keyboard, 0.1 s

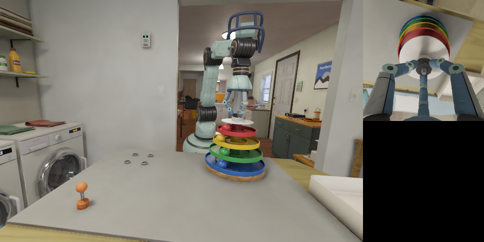R 232 74 662, 0 100 -1, 91 0 -41, 28, tips 0 -21 146, 20 10 146, -19 11 146. Base. Camera 321, 0 17 99, 100 -2 0

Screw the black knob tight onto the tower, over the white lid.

> e12 x15
